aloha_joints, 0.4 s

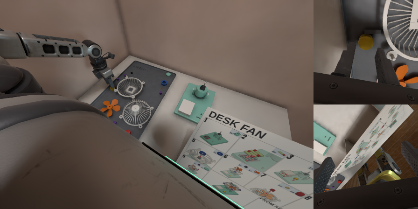R joints 157 56 -121 107 -49 107 -97, 325 -270 456, 0 0 -100, -58 -82 0, 110. L joints 75 90 -102 96 87 -63 -2, 325 507 55, 0 0 -100, -17 -99 0, 33. Torso joints 431. Base. Head 32 57. Camera 99 37 511, 46 29 -84, 53 -85 0
[1.303, 1.568, -1.778, 1.682, 1.512, -1.096, -0.041, 0.30, 2.746, 0.977, -2.105, 1.866, -0.855, 1.865, -1.701, 1.00, 0.431, 0.000, 0.000, 0.000, 0.560, 0.997]

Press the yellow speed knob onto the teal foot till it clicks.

[1.303, 1.562, -1.777, 1.680, 1.511, -1.097, -0.036, 0.30, 2.746, 0.977, -2.106, 1.865, -0.855, 1.865, -1.702, 1.00, 0.431, 0.000, 0.000, 0.000, 0.560, 0.997]
